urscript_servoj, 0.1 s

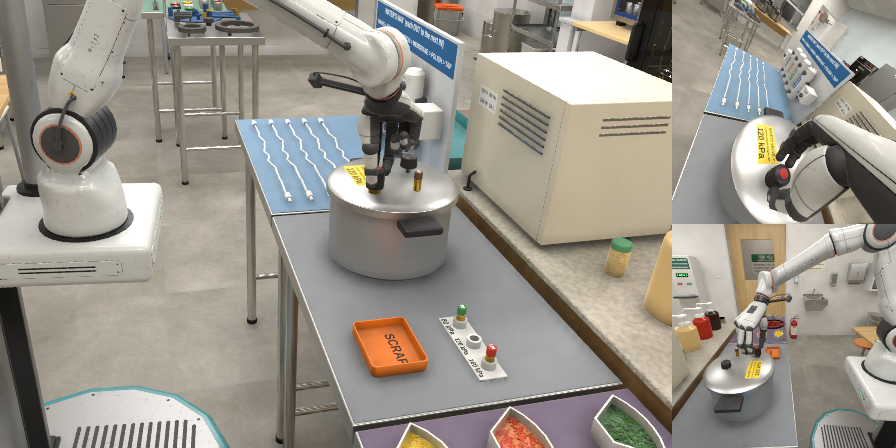R joints 13 18 99 23 71 -118, 620 10 221, 2 -1 -100, 43 90 0, 46, tips 22 33 177, 34 100 178, 8 100 178, -14 57 94, -30 56 84. Torso joints 521. Base. Camera 333 -1186 735, 15 87 -46, 99 -15 5
servoj([0.2242, 0.3133, 1.7330, 0.3982, 1.2355, -2.0663])
rq_move(169)
set_thumb([0.022, 0.033, 0.177])
set_index([0.034, 0.100, 0.178])
set_middle([0.008, 0.100, 0.178])
set_ring([-0.014, 0.057, 0.094])
set_little([-0.030, 0.056, 0.084])
set_torso([0.521])
set_base([0.000, 0.000, 0.0000])

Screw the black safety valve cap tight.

servoj([0.2162, 0.4642, 1.5205, 0.1816, 1.5961, -2.4396])
set_thumb([0.021, 0.033, 0.177])
set_ring([-0.014, 0.058, 0.093])
set_little([-0.031, 0.056, 0.084])
set_base([0.000, 0.000, -0.0001])
